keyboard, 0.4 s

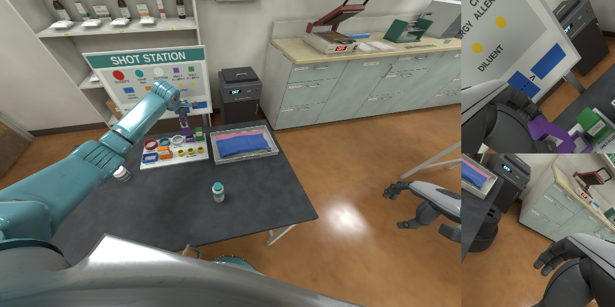R 435 406 139, 0 100 0, 23 0 97, 62, tips 15 8 124, 21 86 125, 4 85 125. L -216 462 565, -1 100 -2, 18 -2 -98, 24, tips 15 -27 124, 21 -65 125, 4 -65 125. Base. Camera 609, 0 78 63, 100 0 0

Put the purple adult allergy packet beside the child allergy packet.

L> d2 f29 w6 q1 x15
